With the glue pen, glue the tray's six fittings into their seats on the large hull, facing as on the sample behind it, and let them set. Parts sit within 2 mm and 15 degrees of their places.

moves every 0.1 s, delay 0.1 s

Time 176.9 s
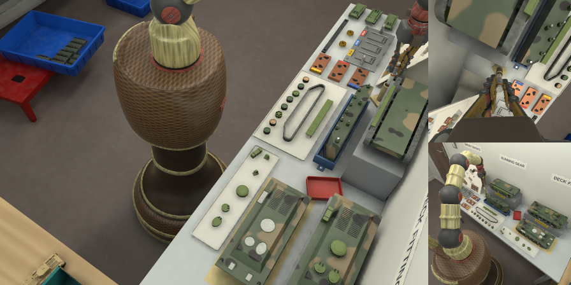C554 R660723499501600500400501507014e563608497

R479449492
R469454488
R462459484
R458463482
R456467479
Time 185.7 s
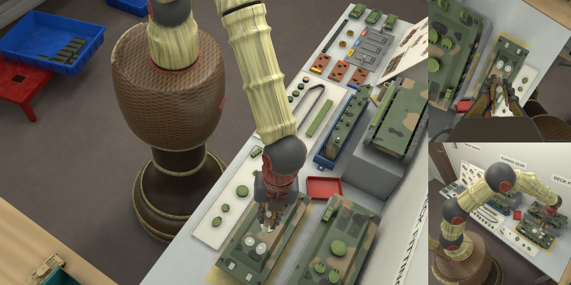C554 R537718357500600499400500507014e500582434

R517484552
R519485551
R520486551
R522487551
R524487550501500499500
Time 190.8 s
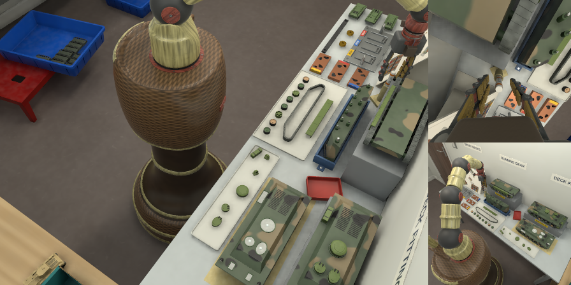C554 R660740500500600500400500507052e567619497

R498494500
R498487500
R498473499
R498459498
R494449496
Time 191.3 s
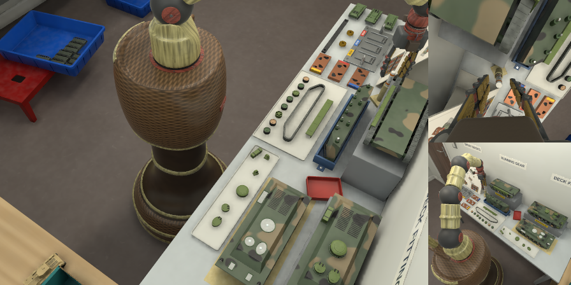C554 R660730499500600500400500507052e564613497

R486447492
R477450486
R469457481
R463464477500501501500
R459471474500502501500
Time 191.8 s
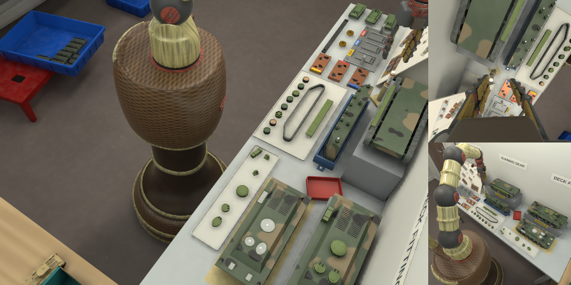C554 R647705492501600500400501507052e550592493

R456477472
R454482471500502501500
R453487470500502501500
R453491469500502501500
R453496468
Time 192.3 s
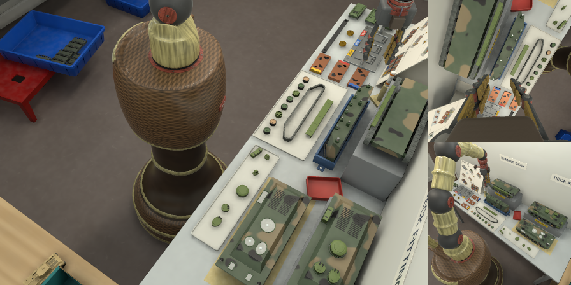C554 R623697476501600500401501511052e530577487

R453499468500502501500
R453502468500502501500
R453504468500502501500
R454507467
R455509467499502501500
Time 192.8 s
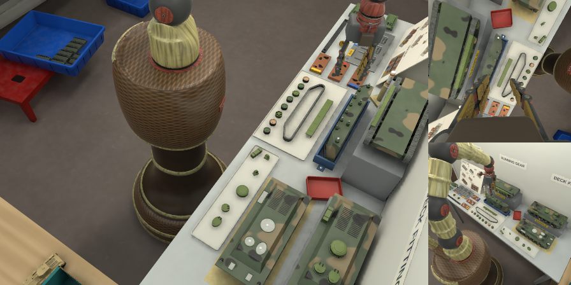C554 R598699458501600501401501514052e515569481

R455512468499502501500
R456514468499502501500
R456516468500502501500
R457517468
R458519468499502500500
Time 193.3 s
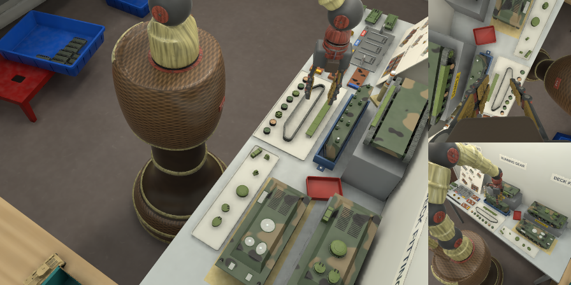C554 R575707441501600501402500517052e506568475

R458521469
R459523469499502501500
R460524469
R462526470499502501500
R462528470
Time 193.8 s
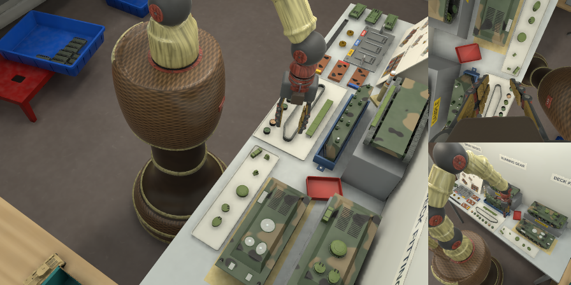C554 R554721424500600501402500521052e502571466

R463530471499502500500
R464531472
R466532472499502501500
R467535473
R469537474499501500500
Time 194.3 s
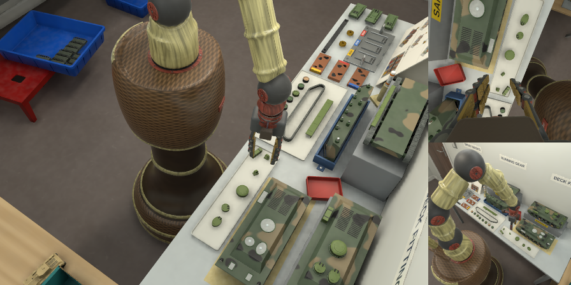C554 R535739408500600501403500524052e502580450

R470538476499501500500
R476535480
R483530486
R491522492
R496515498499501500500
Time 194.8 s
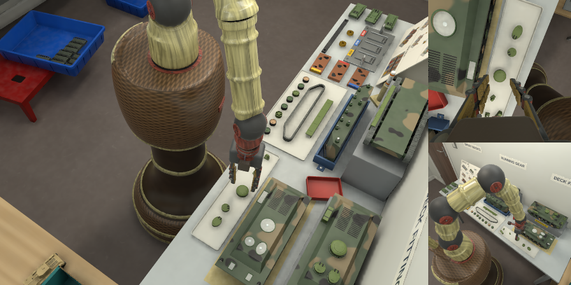C554 R524757398500600501403500525052e502592434

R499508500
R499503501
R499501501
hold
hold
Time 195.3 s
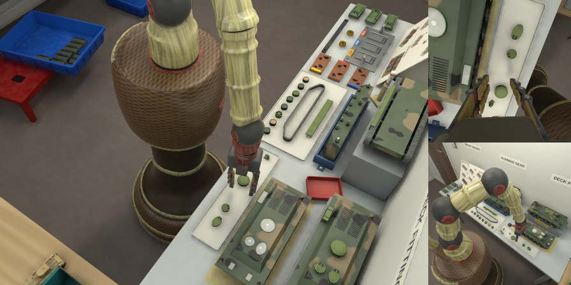C554 R523760398501600500404500526052e503594433

hold
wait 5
R501497507
R503496515
R504498524
R505503527
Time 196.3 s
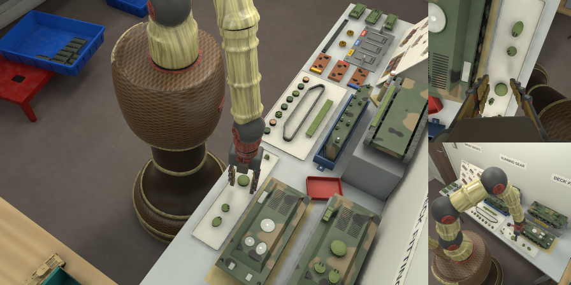C554 R524759402500600500404500526052e504593436

R503509519
R501513507
R500511501500500500500
R499506500
R499502502
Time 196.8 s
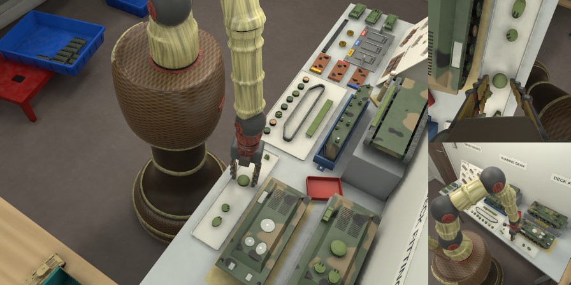C554 R526765408500600500403500526052e507597435

hold
hold
hold
hold
hold
R499499500
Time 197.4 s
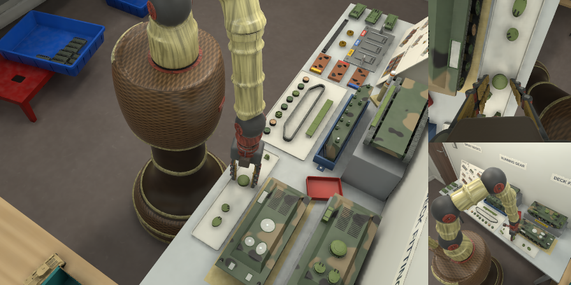C554 R526765408500600500403500526052e507597435

hold
hold
hold
R500498501500500500486
hold
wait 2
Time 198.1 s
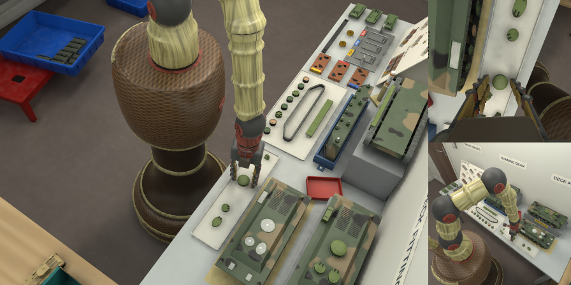C554 R526765408500600500403500526052e507597435

hold
hold
hold
R499498501500500500497
hold
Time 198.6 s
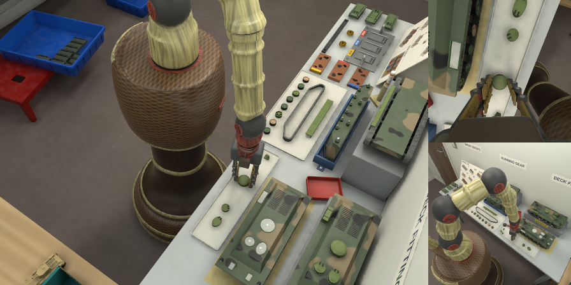C554 R526765408500600500403500526039e507597435

hold
R499495500500500500496
R499488500500500500509
R500477492499502500500
R500468480500505500490
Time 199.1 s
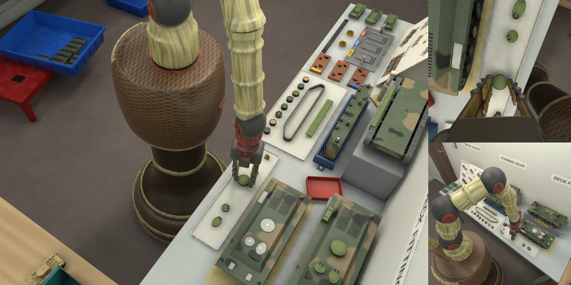C554 R526762407500600500404500526038e506593437

R502463467500509500500
R504465459500513500500
R508470454500516500509
R511475452500517500500
R515480452500516501500
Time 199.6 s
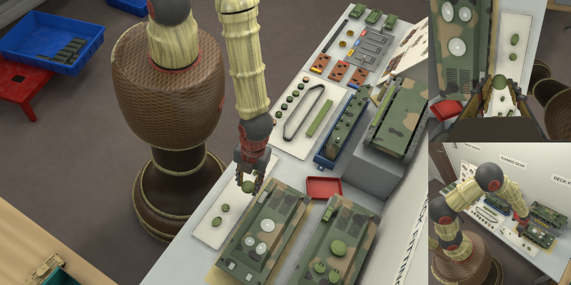C554 R528745386501600501412500547038e501588434

R519485452499516500490
R520492457499516500509
R518498466499515500500
R513502477499512500500
R507504489498507499500
